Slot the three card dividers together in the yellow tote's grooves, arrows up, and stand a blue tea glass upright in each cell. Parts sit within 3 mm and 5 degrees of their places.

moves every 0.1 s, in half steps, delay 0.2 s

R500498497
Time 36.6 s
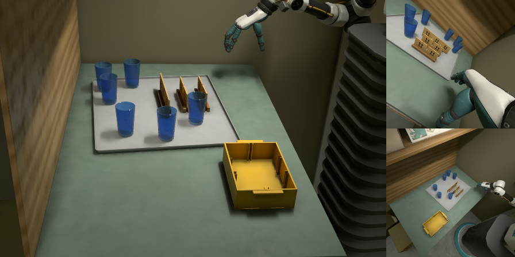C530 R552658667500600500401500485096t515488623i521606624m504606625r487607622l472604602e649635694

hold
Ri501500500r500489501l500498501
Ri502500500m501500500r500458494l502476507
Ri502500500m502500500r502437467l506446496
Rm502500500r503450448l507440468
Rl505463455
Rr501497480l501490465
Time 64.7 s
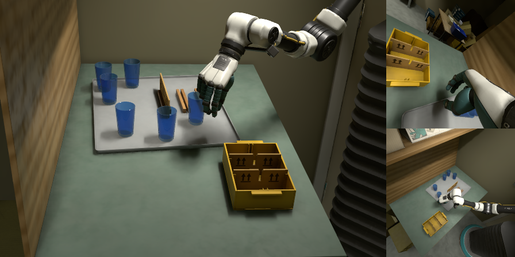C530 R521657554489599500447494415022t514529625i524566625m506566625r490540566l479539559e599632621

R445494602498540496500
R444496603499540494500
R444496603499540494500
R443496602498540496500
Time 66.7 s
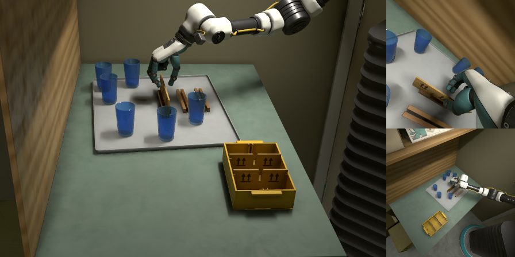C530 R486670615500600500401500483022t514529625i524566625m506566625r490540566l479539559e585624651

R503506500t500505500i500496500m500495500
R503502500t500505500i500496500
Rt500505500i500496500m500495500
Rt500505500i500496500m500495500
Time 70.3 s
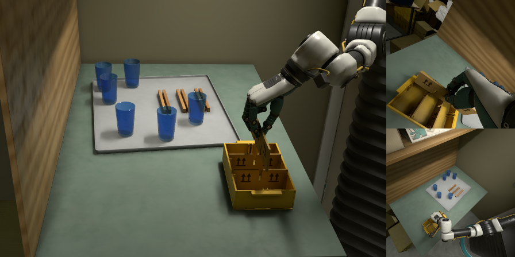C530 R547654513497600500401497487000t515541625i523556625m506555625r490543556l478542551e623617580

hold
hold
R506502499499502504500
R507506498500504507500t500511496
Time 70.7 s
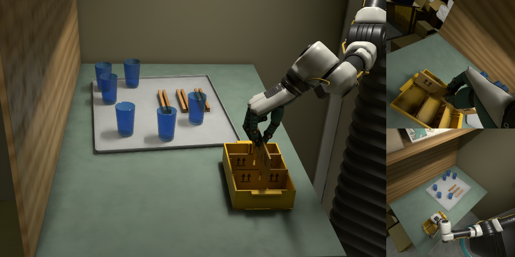C530 R548657513497600499401497487000t515541625i523556625m506555625r490543556l478542551e623617580

R506510499499504504500
R503508500
R502512501500502500500
R502512501
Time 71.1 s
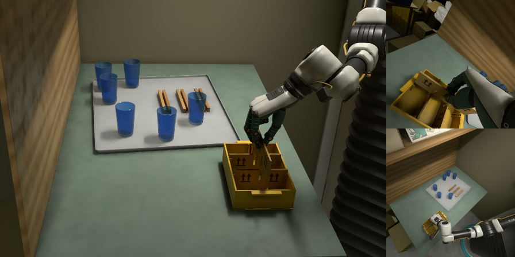C530 R548658513494600499401494489000t514541625i523555625m506555625r490543556l478542551e624618580

R502512501
R503514500
R504516501
R503514502
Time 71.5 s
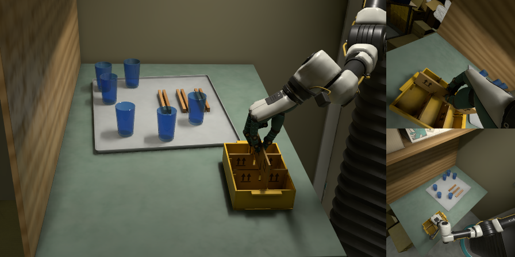C530 R548661513494600499401494490000t514541625i523555625m506555625r490543556l478542551e623618581

R503516502
R503518500
R503510500
hold
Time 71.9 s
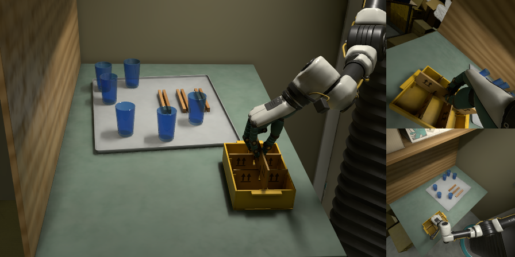C530 R548665513494600499401494490000t514541625i523555625m506555625r490543556l478542551e623618581

hold
hold
hold
R503512500
R503528500
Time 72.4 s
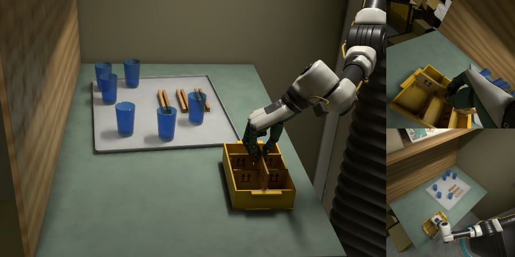C530 R548667513494600499401494490000t514541625i523555625m506555625r490543556l478542551e623618581

R502536501
R502530501
R504522501499500502500
R504514501t500508497i499495498m500496498
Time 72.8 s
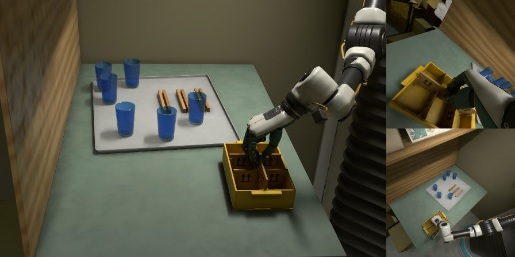C530 R548671513494600499401494490000t514541625i523555625m506555625r490543556l478542551e622618581

R504508501t500503499i500498499m500499499
Rt500499500i500501500m500501500
Rt500497500i500504500m500503500
R502502501t500495500i500505500m500505500
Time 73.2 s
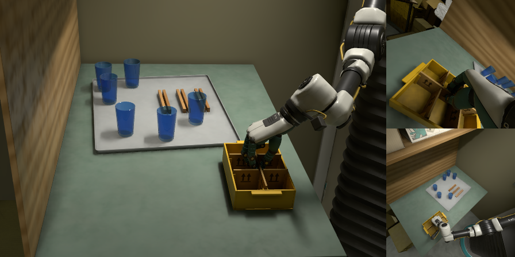C530 R548675513493600499401493490000t514540625i523555625m506555625r490543556l478542551e622618581

Rt500491500i500508500m500508500r500498504l500499502
Rt501493500i500504500m500504500r500499503l500498505
Rt501496500i500501500r500498507l500499504
R504496501r500499504
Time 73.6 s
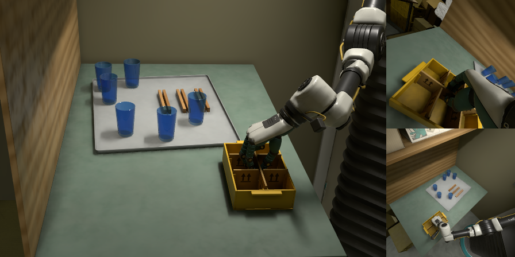C530 R548676513493600499401493490014t514533625i523563625m506562625r490542558l478541552e622618581

Rr500500504l501500502
R504496501r500500502
R504496501r500500502l500500502
Rr500500502l500500502
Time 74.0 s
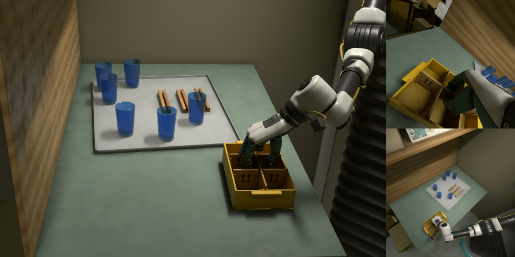C530 R548676513493600499401493490016t515531625i523562625m506562625r490541563l478540556e622618581

Rr500500502
Rr500499501
Rl501499501
R504486501
R504466501
R499446512500498500500t500488500i500512500m500512500
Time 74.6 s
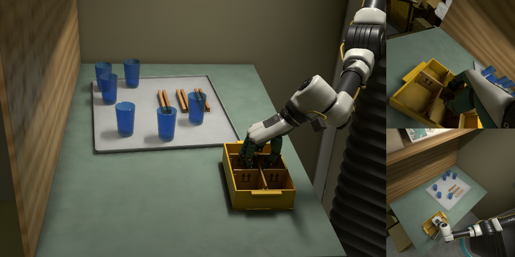C530 R548676513493600499401493490016t515531625i523562625m506562625r490540566l478540559e622618582

R490432530501494498500t500476500i500522500m500524500
R475436556501492498500t500476500i500524500m500524500
R460452583501490498500
R452472599501488498500
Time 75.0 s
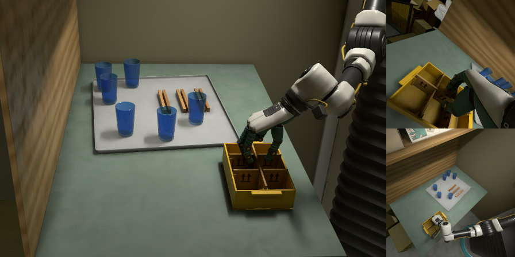C530 R547667515494600499401494488039t515520625i523574626m506574625r490540566l479539560e624621583

R449480604502486497500
R447482606502486497500
R447482606501488498500
R450484605500488497500
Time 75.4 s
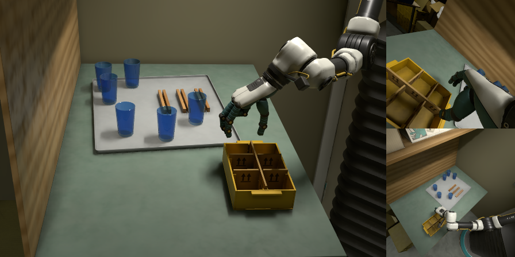C530 R537660536496600499402496479069t515504625i523589625m506589625r490540566l479539560e618632598

R449484607500488497500
R449484607502488497500
R449484607501488498500
R449486604501488498500
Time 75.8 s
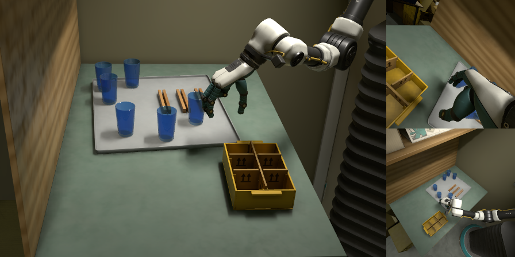C530 R527658554498600499404497472070t515504625i523589625m506589625r490540566l479539560e611636611

R449490607501488498500
R455498596501490498500
R465512576501492498500
R478516549
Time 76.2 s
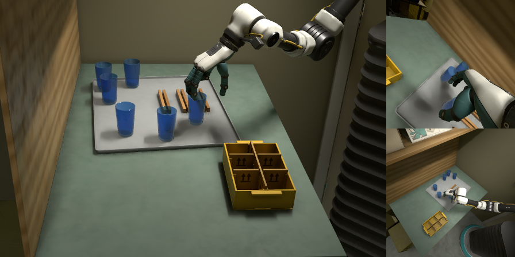C530 R517656576499600500407499463070t515504625i523589625m506589625r490540566l479539560e599635632

R491508521500498500500
hold
hold
R503496500500500500500
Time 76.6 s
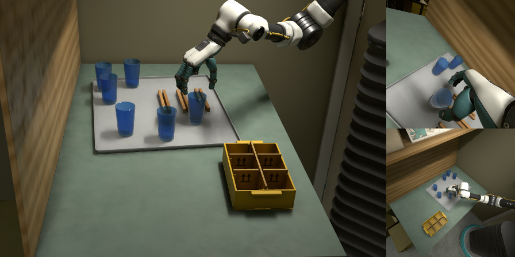C530 R511659587500600500408500460070t515504625i523589625m506589625r490540566l479539560e595633644

hold
hold
hold
hold
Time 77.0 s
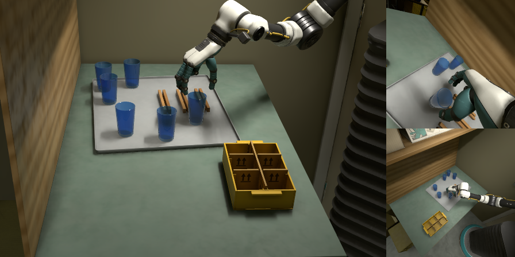C530 R511659587500600500409500460070t515504625i523589625m506589625r490540566l479539560e595633645

R501496498
hold
hold
R502498501
hold
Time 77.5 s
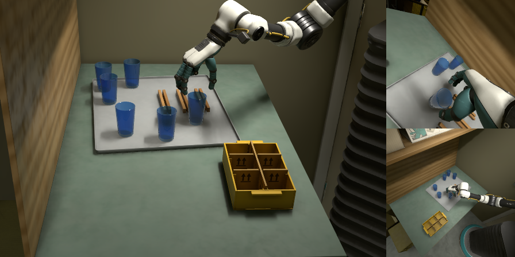C530 R511659587500600500409500460070t515504625i523589625m506589625r490540566l479539560e595633644

hold
R503508500
R503520500t500504500i500495500m500495500
R504530501
R503528500t500504500i500495500m500495500
R503522500t500504500i500495500m500495500
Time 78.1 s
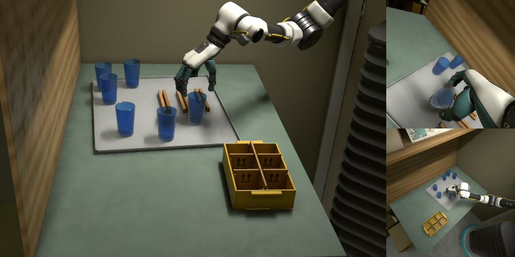C530 R511662587500600500408500460065t515506625i523586625m506586625r490540566l479539560e596633644

R503514500i500495500m500495500
R504506501t500504500i500495500m500495500
R503502500t500504500i500495500m500495500
R503498500t500504500i500495500m500495500
